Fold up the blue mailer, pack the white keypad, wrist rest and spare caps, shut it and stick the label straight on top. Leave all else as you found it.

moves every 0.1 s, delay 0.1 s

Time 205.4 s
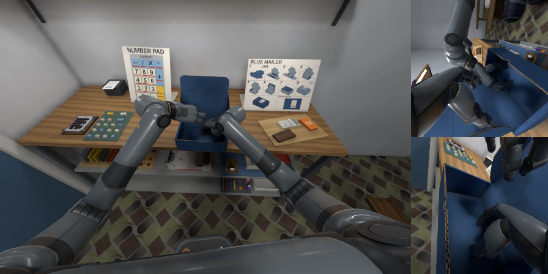C549 R502640370495600496428499570046t517516624i526579625m506579625r487540567e573610286 L482604367507567574400500509077t516500624i528406625m506406625r487460567e416610271 E494549

hold
Rt500496500m500510502 L499503504
hold
hold
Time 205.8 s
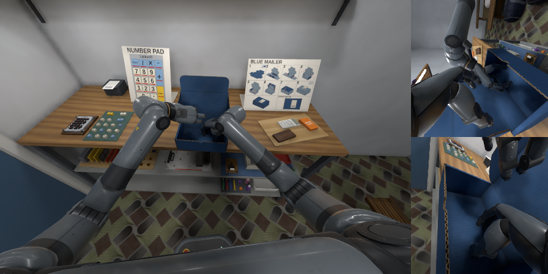C549 R502640370495600496428499570047t517515624i526579625m506579625r487540567e572610285 L481604367507567574400500509078t516500624i528406625m506406625r487460567e415610270 E494549

R501520499 L490502502494496496500e502503497
R501518499 L480500500487493491500
R501515499 L473497498482491487500
R501513499 L469495497480489486500
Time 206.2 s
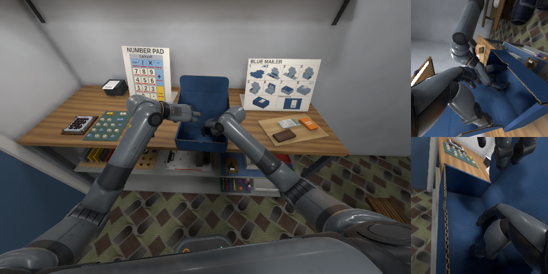C549 R502640370495600496428499570047t517515624i526579625m506579625r487540567e572610285 L476603365508575565400510502078t516500624i528406625m506406625r487460567e415611269 E494549

R501510499 L469492496479488485500
R500509500 L470490496479488485500
R499508502498502500500t500496500 L471489496479489485500
R497508506498505500500 L472488496479489485500
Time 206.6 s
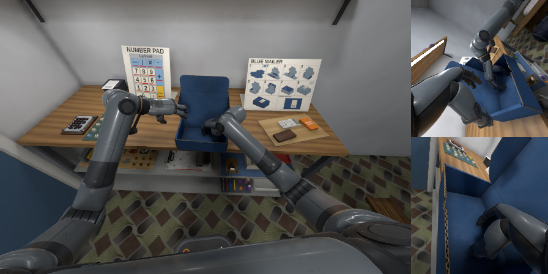C550 R502640370494600496429499570048t517515624i526579625m506579625r487540567e573610284 L463600361518589542407529478078t516500624i528406625m506406625r487460567e413611267 E494549

R494508512499506499500m500509503 L472487496479488486500
R492508517499506499500t500501500i500499500m500505502 L473486496480487487500e499497504
R491508519498505499500t500507500i500497500m500499500r500500499 L474482495485481494500
R491508519498504499500t501513499i500495499m500497499r500500497 L475476493491476502500
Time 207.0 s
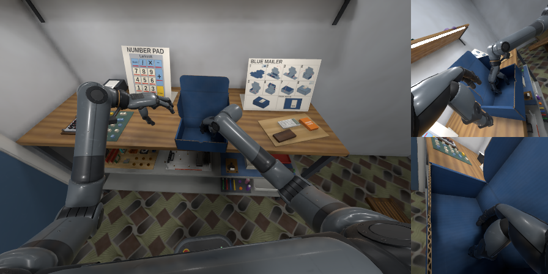C550 R499640375494600496435499576049t517511624i526578625m506577624r487540567e569610287 L451593358530593519421536451078t516500624i528406625m506406625r487460567e412609269 E494549

R492508519499504500500t501515498i500494499m500496499 L476469492493474505500
R492508518499504500500t500511499i500498500m500498500r500500497 L477464492493473505500
R491508519499503500500t500506499i500501500r500500497 L478460494493473506500
R491507520500503500500t500501500i500503500m500502500r500500497 L480457495493474506500e481471520
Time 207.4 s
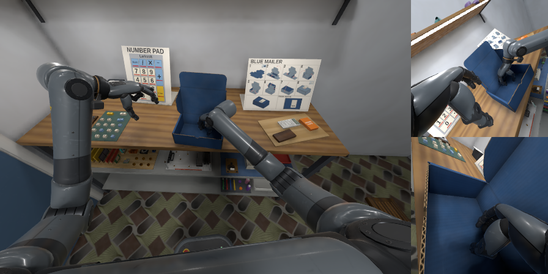C550 R495641382494600496439500580037t517520623i526573624m506574623r487540564e563607292 L440578353516597518445524420078t516500624i528406625m506406625r487460567e407606270 E494549

R491507519500503500500t500499500i500503500m500503501r500500497 L484458496494477505500e473462517
R492507517499503500500t500498501m500504501r500501499 L488465496495481504500e471460511
R495507511 L493480498497489502500e482474505
Rt500497500i500501500r500501502
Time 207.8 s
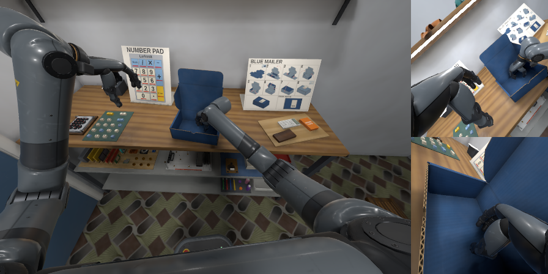C550 R492641389494600496443500582038t517520623i526576624m506573623r487541561e557603297 L433562350504599514471514405078t516500624i528406625m506406625r487460567e397591276 E494549

Rt500497500r500500502 L500501503
Rm500505501r500500503
hold
Ri500501500
Rr500499501
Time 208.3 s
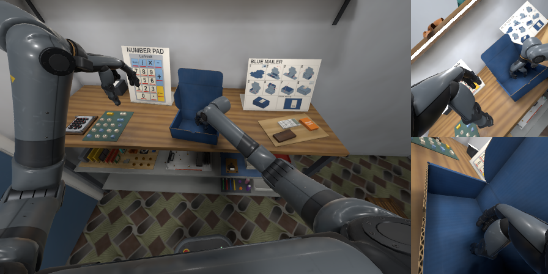C550 R492641390494600496443500582040t517519623i526577624m506573623r487541564e556603298 L433561350504599513472514405078t516500624i528406625m506406625r487460567e395589277 E494549

hold
L499501501
Rr500500501
hold
L500501502
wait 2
R502501495500497500500t500495501i500501501m500506502
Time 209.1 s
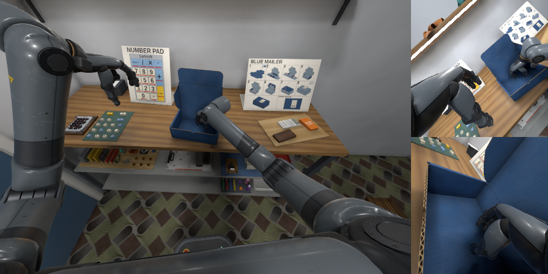C550 R492641390494600496443500582040t517519623i526578624m506573623r487540566e556603298 L433561350504599513472514405078t516500624i528406625m506406625r487460567e395589276 E494549

R505493488500495500500t500490501i501507501m500512502
R508482484499495500500t500486501i501512501m500515501r500500501
R511470482499495500500t500487500i501512500m500513500
R514460480500496500500
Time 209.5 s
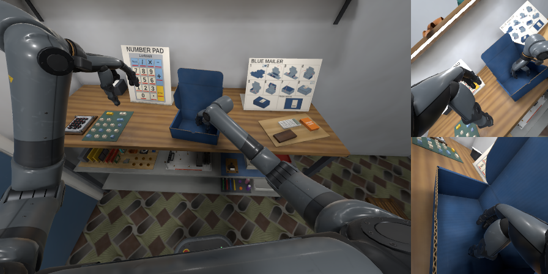C550 R494637385495600495439500579058t517510624i527585625m506585625r487540566e561604295 L433561350504599513472513405078t516500624i528406625m506406625r487460567e395588275 E494549

R518452480
R521449481500501500500
R523448482501502500500
R525449483502503500500e513497499
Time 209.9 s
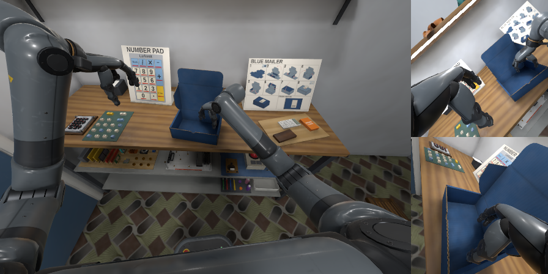C550 R501618377494600496437499577074t517501624i528592625m506592625r487540567e569604294 L433561350504599513472514405078t516500624i528406625m506406625r487460567e395589276 E494549

R528450483503505500500
R530451484504506500500
R531451485504506500500
R532452485503506500500
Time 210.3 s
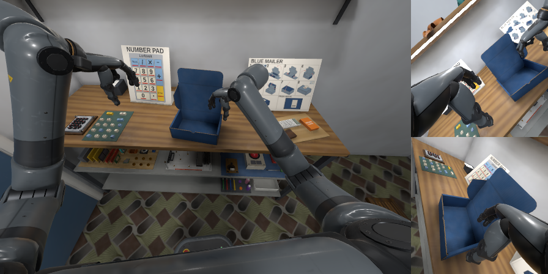C550 R513597370494600502442495581074t517501624i528592625m506592625r487540567e575602293 L433561350504599513472514405078t516500624i528406625m506406625r487460567e395588276 E494549

R532452486503505500500
R533452486504505500500
R533454486504505500500e524478504
R530459488503504500500e535471501
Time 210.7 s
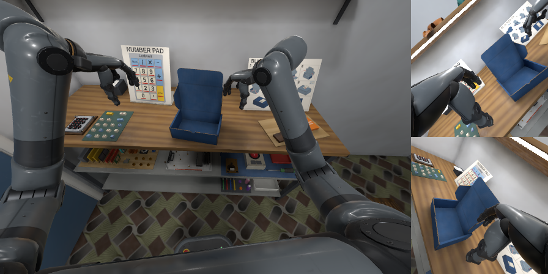C550 R527576364493599508449489586074t517501624i528592625m506592625r487540567e580598294 L433561350504599513472514405078t516500624i528406625m506406625r487460567e395588276 E494549

R525466490502503500500e533471499
R514481494e519482499
R504493499
hold
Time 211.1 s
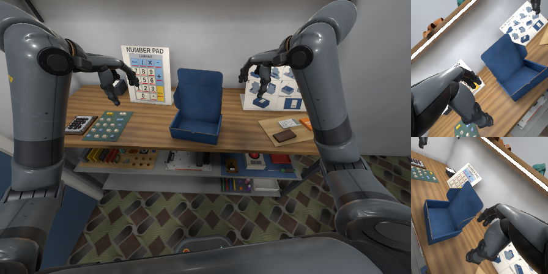C550 R537563360494599512453486587074t517501624i528592625m506592625r487540567e592587294 L433561350504599513472514405078t516500624i528406625m506406625r487460567e395589276 E494549

hold
hold
R501500499
R501499498
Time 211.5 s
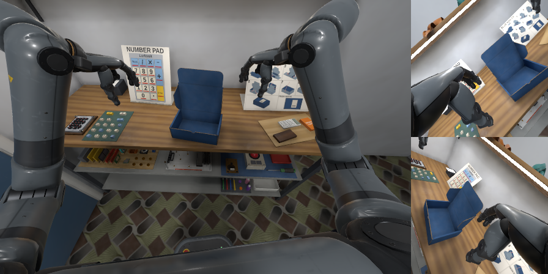C550 R537562361494599512453487587074t517501624i528592625m506592625r487540567e593587294 L433561350504599513472514405078t516500624i528406625m506406625r487460567e395588276 E494549

R501499497
hold
hold
hold
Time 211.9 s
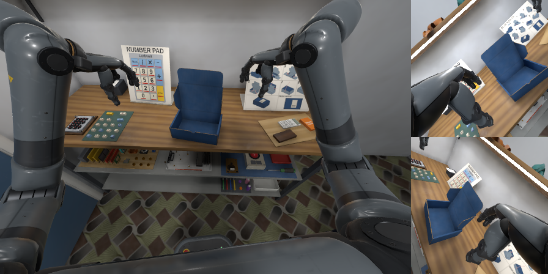C550 R537562360494599512453487587074t517501624i528592625m506592625r487540567e593587294 L433561350504599513472514405078t516500624i528406625m506406625r487460567e395588276 E494549

R500497499e501497499 L500497500e500496500
R500490499e501491499 L500490500e500490500
R500482500e500483500 L500483499e500482500
R500476500e500478501 L500477499e500477501
R500473499e500475502 L500472500e500474503
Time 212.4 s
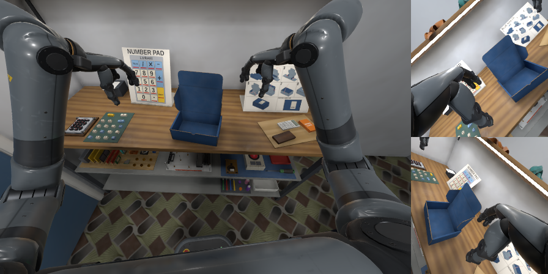C550 R537562360494599512453487587074t517501624i528592625m506592625r487540567e593587294 L433561350504599513472513405078t516500624i528406625m506406625r487460567e395588276 E494549

R500476500e500477501 L500475500e500476503
R501479500e500480500 L500479500e500479501
R500481500e500481499 L500481500e500481500
R500481500e500481499 L500481500e500480500
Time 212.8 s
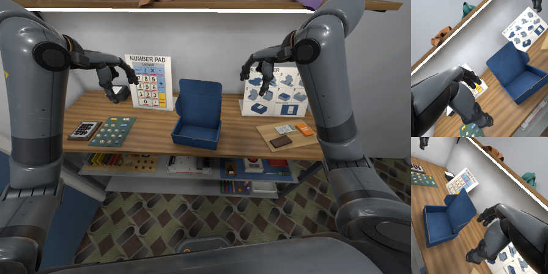C550 R538560360494599512453487587074t517501624i528592625m506592625r487540567e593586295 L433560350504599513472513405078t516500624i528406625m506406625r487460567e395587277 E494549

R500485500e501484497 L500485500e500483497
R500492500e501491496 L500493499e500490497
hold
R500500500 L500500500
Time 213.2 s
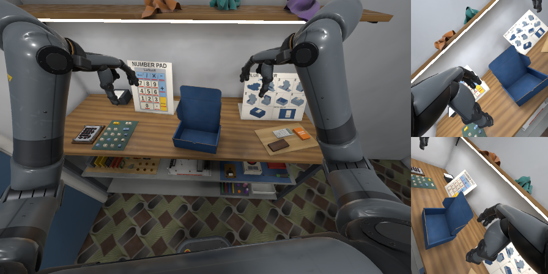C550 R538562360494599512453487587074t517501624i528592625m506592625r487540567e593587294 L433561350504599513472514405078t516500624i528406625m506406625r487460567e395588276 E494549

hold
hold
hold
B499500495
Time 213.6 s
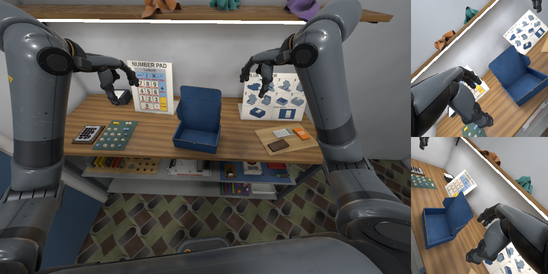C550 R538562360494599512453487587074t517501624i528592625m506592625r487540567e593587294 L433561350504599513472513405078t516500624i528406625m506406625r487460567e395588276 E494549

B495500486
B491500473
L503499499 B487500461
R503499497 B484501450
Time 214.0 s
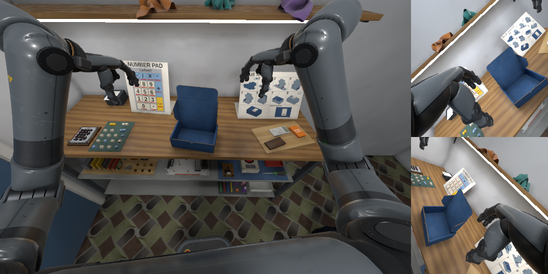C550 R538562360494599511453487587074t517501624i528592625m506592625r487540567e594587293 L433561350504599513472513405078t516500624i528406625m506406625r487460567e396588275 E494549

B481501441
R502499498 B479501435
R501499499500501500500 L501499499 B476502430
B475502424
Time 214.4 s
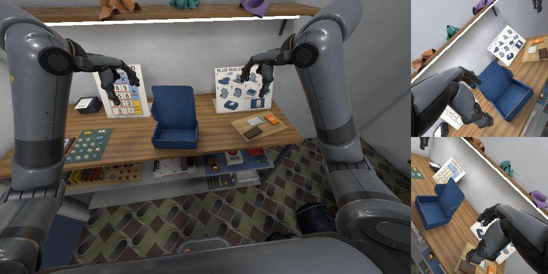C550 R538562360494599512453487587074t517501624i528592625m506592625r487540567e593587293 L433561350504599513472513405078t516500624i528406625m506406625r487460567e395588276 E494549

B474502423
B474502424
R500500499 B475502425
B476502428
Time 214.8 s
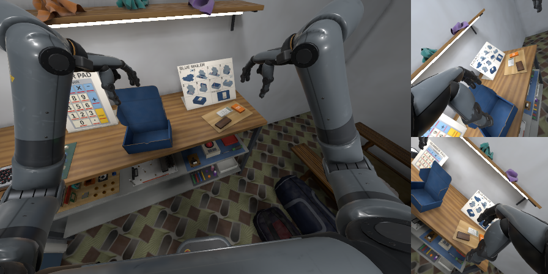C550 R538562360494599512454487588074t517501624i528592625m506592625r487540567e593587294 L434561350504599513472513405078t516500624i528406625m506406625r487460567e395588276 E494549

B477502434
B480501442
R498500500 L498500500 B483501450
B486501459
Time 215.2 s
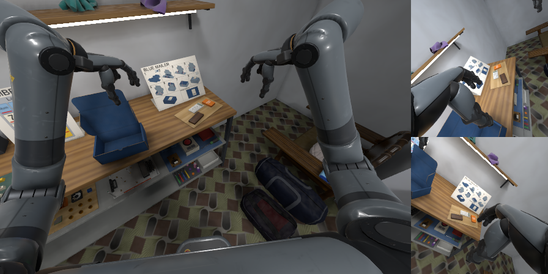C550 R538562360494599512454487588074t517501624i528592625m506592625r487540567e593587294 L434561350504599513472513405078t516500624i528406625m506406625r487460567e395588276 E494549

L498501501 B490501469
R498500501 B494500481
L498501501 B498500492
R497500502500499500500 L497501501 B505500498
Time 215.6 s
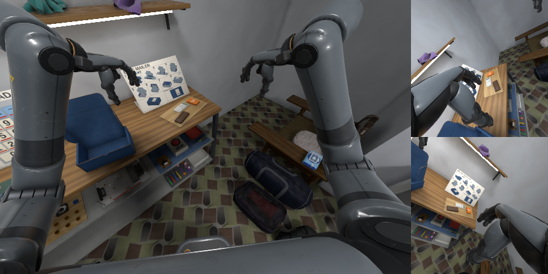C550 R538562360494599512454487588074t517501624i528592625m506592625r487540567e593587294 L433561350504599513472514405078t516500624i528406625m506406625r487460567e395588276 E494549

B515500500
L499501502 B526500499
B536500498
B544500498
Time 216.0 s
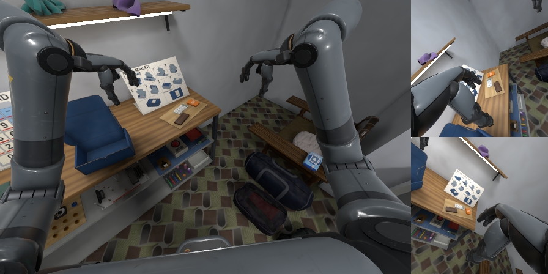C549 R537561360493599512453486587074t517501624i528592625m506592625r487540567e593587295 L433561350504599514472514405078t516500624i528406625m506406625r487460567e395589277 E494549

B552500499
B557500499
B561500499
B562500500
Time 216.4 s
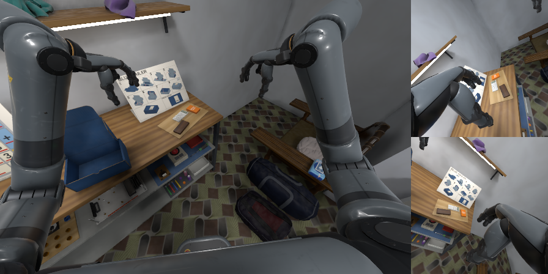C550 R537562360493599512453486587074t517501624i528592625m506592625r487540567e593587294 L433561350504599513472514405078t516500624i528406625m506406625r487460567e395588276 E494549

B563500500
B561500500
B556500500
B550500500
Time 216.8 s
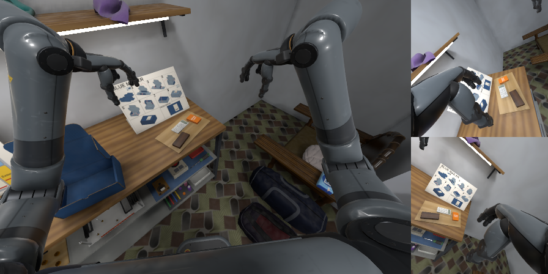C550 R537562360493599512453487587074t517501624i528592625m506592625r487540567e593587293 L433561350504599513472513405078t516500624i528406625m506406625r487460567e395588275 E494549

B543500501
B534500501
B524500500
B513500500
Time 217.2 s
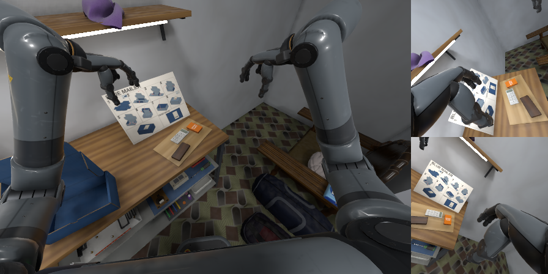C550 R537562360494599511453487588074t517501624i528592625m506592625r487540567e593587293 L433561350504599513472513405078t516500624i528406625m506406625r487460567e395588275 E494549

B504500503
B501500512
B503500525
R498500500 L498500500 B506500540
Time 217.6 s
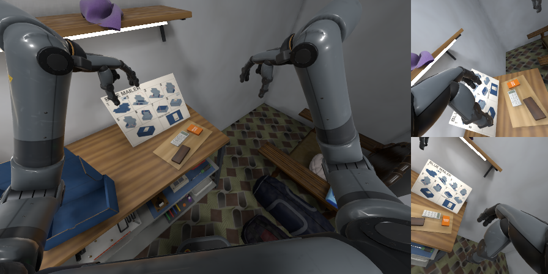C550 R537562360493599512453487587074t517501624i528592625m506592625r487540567e593587294 L433561350504599513472513405078t516500624i528406625m506406625r487460567e395588276 E494549

B508500551
L496502503 B509501560
R497500500 L498501500500499500500 B510501567
L499499497 B511501571
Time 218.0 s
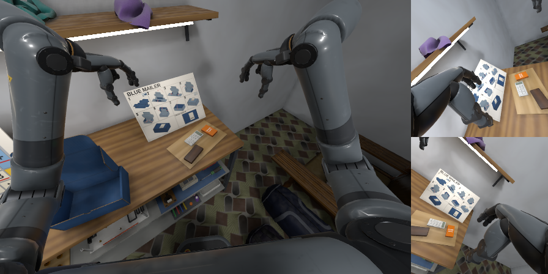C550 R537562360493599512453487587074t517501624i528592625m506592625r487540567e593587293 L433561350504599513472513405078t516500624i528406625m506406625r487460567e395588275 E494549

B512501574
R500499500 B512501574
B511501573
B510501567
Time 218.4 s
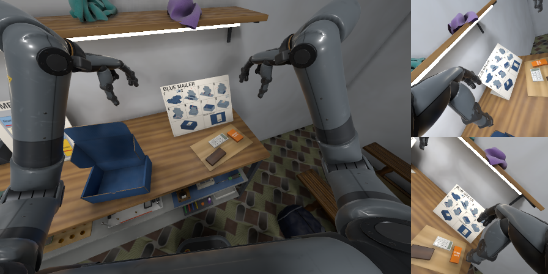C550 R537562360493599512453486587074t517501624i528592625m506592625r487540567e593587294 L433561350504599513473514405078t516500624i528406625m506406625r487460567e395588276 E494549

B510501561
B508501552
B506501541
R502500499 B504501529
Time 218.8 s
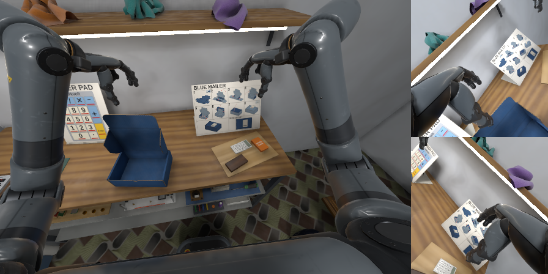C550 R537562360494599512453487587074t517501624i528592625m506592625r487540567e593587294 L433561350504599513473514405078t516500624i528406625m506406625r487460567e395588275 E494549

R503500499 L503500500 B503500516
R504500499
L503499500
hold
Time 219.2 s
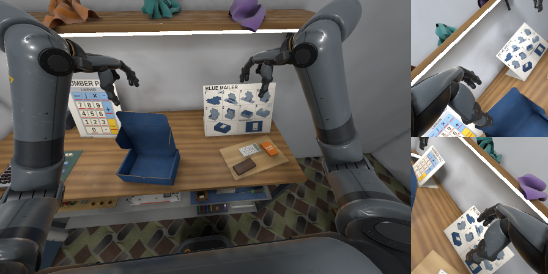C550 R538562360494599512453487588074t517501624i528592625m506592625r487540567e594587294 L433561350504599513473514405078t516500624i528406625m506406625r487460567e395588276 E494549

L500499499500501500500
hold
hold
hold
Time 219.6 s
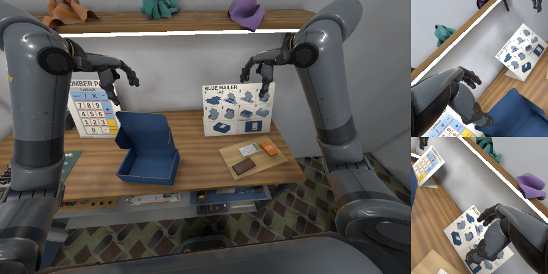C550 R538562360493599512453487587074t517501624i528592625m506592625r487540567e593587294 L433561350504599513472514405078t516500624i528406625m506406625r487460567e395588276 E494549

hold
R514513502499501500500 L485500494500498500500e486495487
R526527504499501499500 L468502487499495500500e471490471
R532538504498502499500 L457504481499493500500e468490462
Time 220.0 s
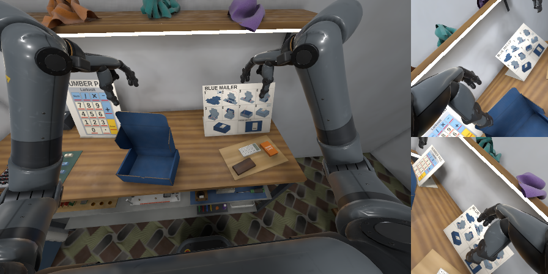C550 R540564360494599511454487588074t517501624i528592625m506592625r487540567e594588292 L431561349504599513473513405078t516500624i528406625m506406625r487460567e392588273 E494549

R533545504498502499500 L451506479498492500500e471492457
R529553504498502499500 L450510480498490500500e480498459
R522557504498503498500 L452515481498489501500e491507465
R516560503497503498500 L456524483497489501500
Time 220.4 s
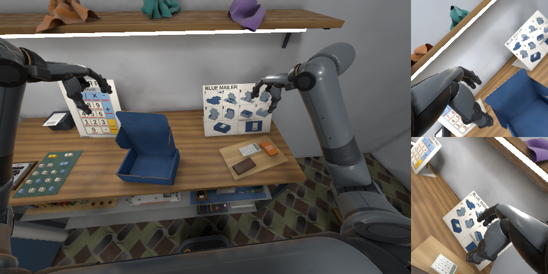C550 R553583362495600508456490589074t517501624i528592625m506592625r487540567e599597278 L411564341503599511485511402078t516500624i528406625m506406625r487460567e381585256 E494549

R511560503497503498500 L461531485497489501500
R508562502498502498500 L471535489497490501500
R506562501498502499500 L482534493498492501500
R505562501498502499500 L492521497
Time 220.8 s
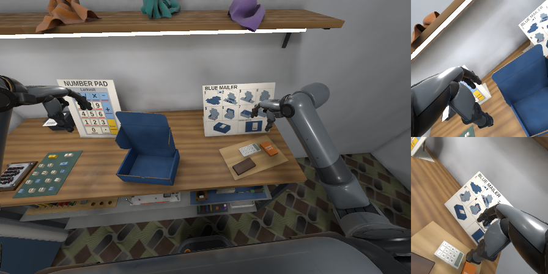C550 R559610363498600504459495591074t517501624i528592625m506592625r487540567e598605266 L394576334500600508501508400078t516500624i528406625m506406625r487460567e381592242 E494549

R504560501498502499500
R502553501499502499500 L501501500
R500544501499502499500
R500525500
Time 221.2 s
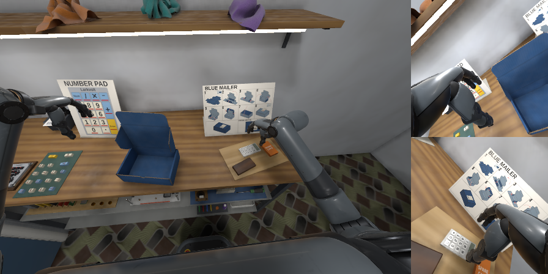C550 R560636363499600501462498593074t517501624i528592625m506592625r487540567e595610258 L392582333499600507505507400078t516500624i528406625m506406625r487460567e382594239 E494549

hold
R500500499
hold
hold
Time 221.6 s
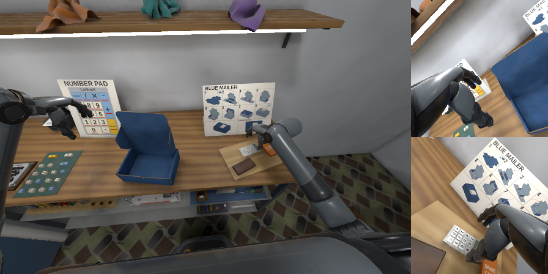C550 R561642363500600501463499593074t517501624i528592625m506592625r487540567e594611257 L392582333499600507504507400078t516500624i528406625m506406625r487460567e382594239 E494549

hold
R500499501 L500499500
R499499501 L500498499
hold
hold
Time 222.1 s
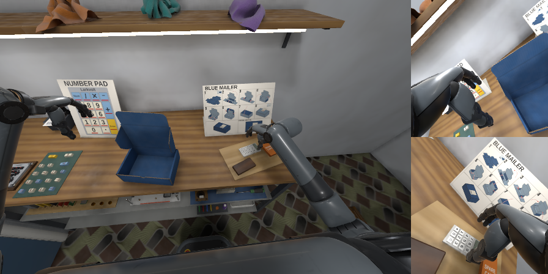C550 R560642363500600501463499593074t517501624i528592625m506592625r487540567e594611257 L392582333499600507505507400078t516500624i528406625m506406625r487460567e382594239 E494549

R500501500 L500500499
R500510500
R499520500500501500500
R499526500500502500500
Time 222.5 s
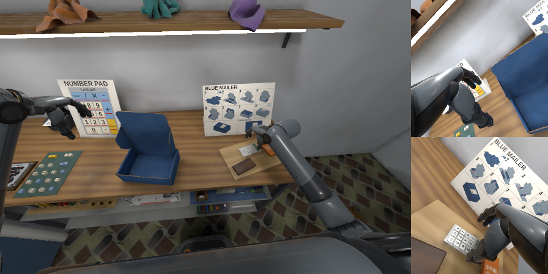C550 R560645364500600501463499593074t517501624i528592625m506592625r487540567e594612257 L392581333499600507504507400078t516500624i528406625m506406625r487460567e382594239 E494549

R500528500500502500500
R500525500
R500520500
R500516500
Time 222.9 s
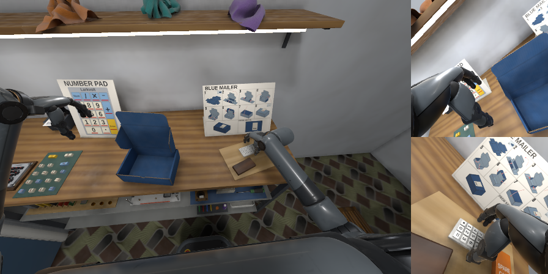C550 R560656364500600501465499594074t517501624i528592625m506592625r487540567e591614255 L392581333499600507504507400078t516500624i528406625m506406625r487460567e382594239 E494549

R500512500
R500506500
R500502500
hold
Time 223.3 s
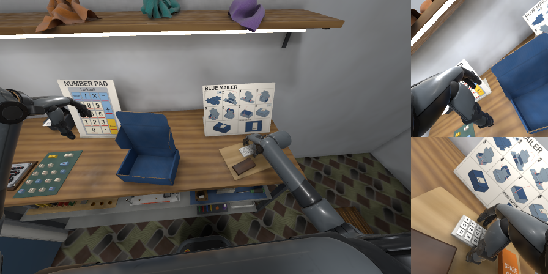C550 R560660364500600501465499594074t517501624i528592625m506592625r487540567e590615255 L392581333499600507504507400078t516500624i528406625m506406625r487460567e382594239 E494549

hold
Rt500505500i500497500m500495500
hold
Ri500497500
Rt500505500i500497500m500495500
Ri500497500m500495500
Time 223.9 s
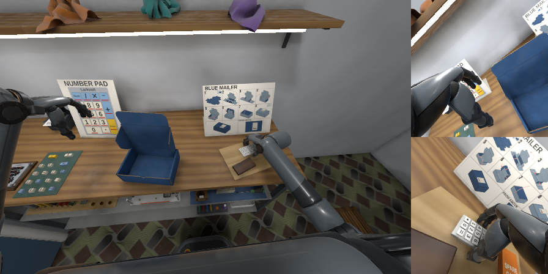C550 R560660364500600501465499594068t517504624i527589625m506588625r487540567e590615255 L392581333499600507504507400078t516500624i528406625m506406625r487460567e382594239 E494549

Rt500505500i500497500m500495500
Rt500505500i500496500m500495500
Rt500505500m500495500
Rt500505500i500496500m500494500
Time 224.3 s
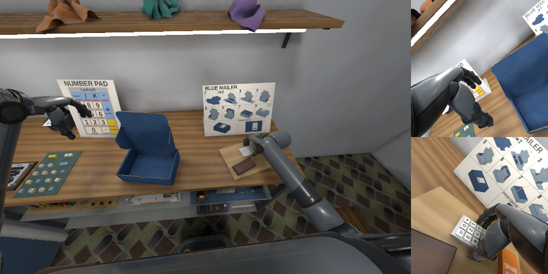C550 R560660364500600501465499594060t517508624i527585625m506582625r487540567e590615255 L392581333499600507504507400078t516500624i528406625m506406625r487460567e382594239 E494549

Rt501500500i500496500m500500499
Ri500496500
Ri500495499
Rt500501500i500500499
Rt500508500i500498500m500497500r500500499
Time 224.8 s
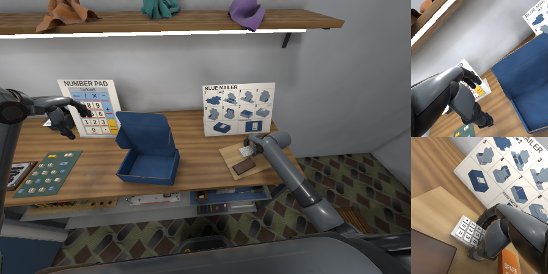C550 R560660364500600501465499594056t517508623i527580625m506582624r487540567e590615255 L392581333499600507504507400078t516500624i528406625m506406625r487460567e382594239 E494549

Rt500514499i500495500m500494499r500500497
Rt501518499i499492500m500492499
R500496500r500500497
R500489500t501517499i499491499m500491499r500500497
